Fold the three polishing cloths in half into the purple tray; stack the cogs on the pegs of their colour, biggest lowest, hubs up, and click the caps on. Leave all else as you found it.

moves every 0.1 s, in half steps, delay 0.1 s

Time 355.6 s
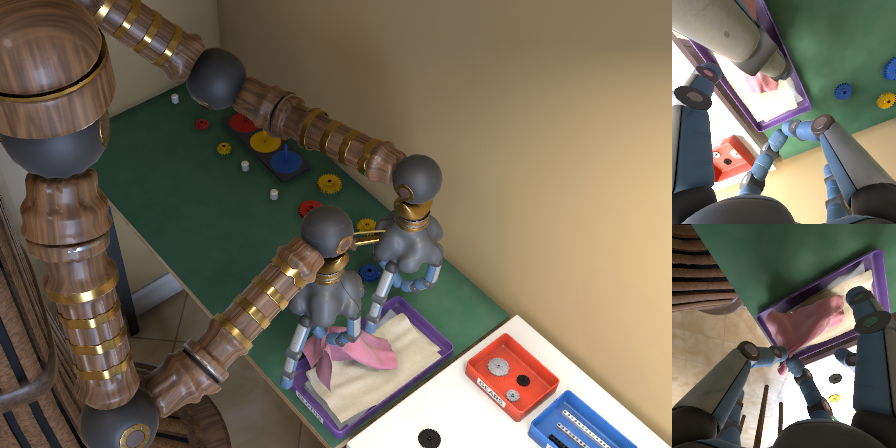C549 R504835479500600500584500446001t500494675i616500677m503515674r385500677e430789410 L540835508500600500416500554000t500509675i616500677m500494672r384500677e453761565

Lt500500503m500496505
Lt500496501m500501502
Lt500495500m500504501
Lt500496500m500505500
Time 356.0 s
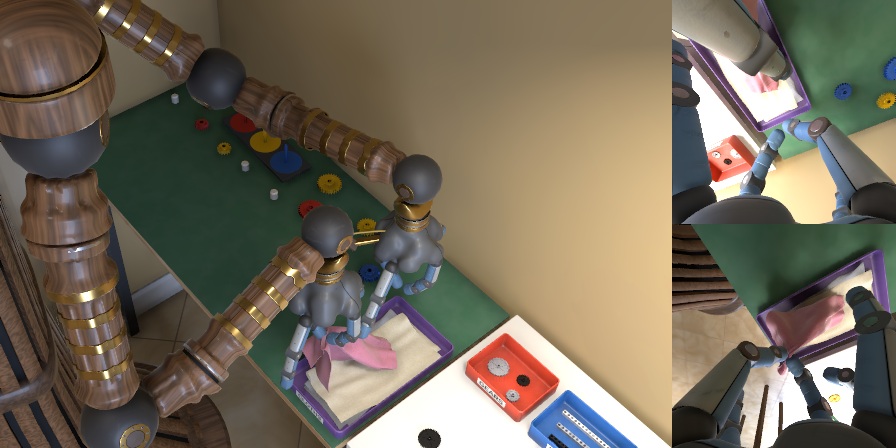C549 R504835479500600500584500446001t500494675i616500677m503515674r385500677e430789410 L540835508500600500416500554002t500510679i645500658m500489679r355500658e453761565

Lt500497498m500505497
Lt500491495i497500503m500512492r503500503
Lt500494497i493500506m500508496r508500506
Lt500496499i493500506m500505498
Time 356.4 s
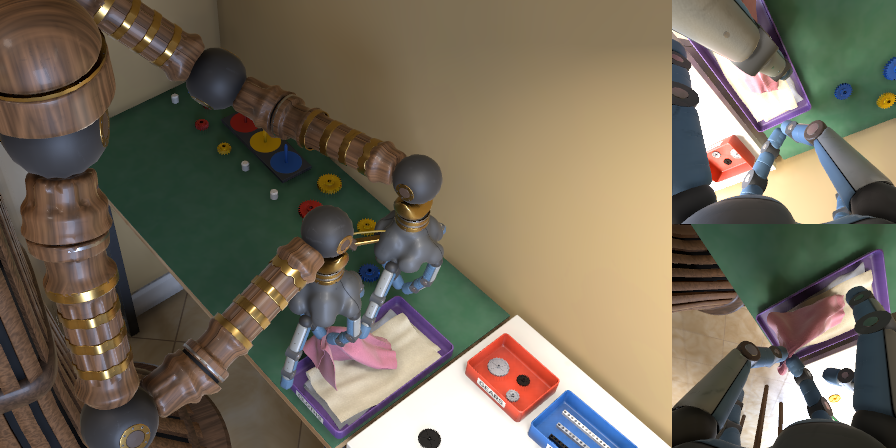C549 R504835479500600500584500446001t500494675i616500677m503515674r385500677e430789410 L540835508500600500416500554000t500507679i645500658m500492679r355500658e453761565

Lt500496498i494500505r508500506
Lt500496498i496500503
Li498500501
Lt500497498r504500503
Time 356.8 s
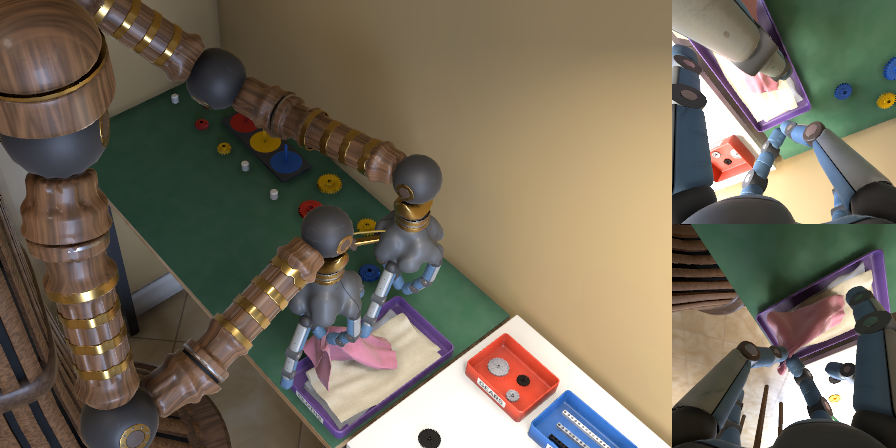C549 R504835479500600500584500446001t500494675i616500677m503515674r385500677e430789410 L540835508500600500416500554000t500507679i638500665m500491679r364500665e453761565

Li498500501m500505497
Li495500503r503500502
hold
Lt500497498i497500502
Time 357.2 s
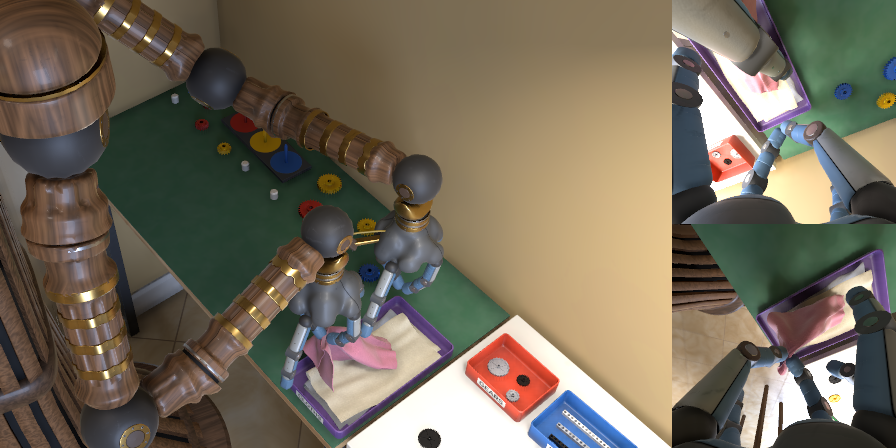C549 R504835479500600500584500446001t500494675i616500677m503515674r385500677e430789410 L540835508500600500416500554000t500507679i634500667m500491679r368500668e453761565

Lm500504497
hold
hold
R492502498500498500500 L497500501t500502499i502500499m500500499r498500499
R486506498500496500500 L499504497t500518503i508500494m500487501r492500495
